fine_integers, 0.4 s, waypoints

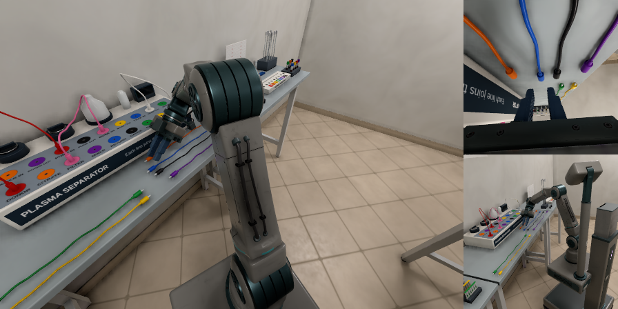R 487 127 51, -31 70 -65, -91 -41 -1, 21. Base. Camera -3 110 451, 64 -35 -69, -49 -87 0
48725,12688,5069,-21000,13516,9631,2116,0,0,0

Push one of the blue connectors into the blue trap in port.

48034,14062,1226,-21105,13336,9936,2116,1,-1,-2
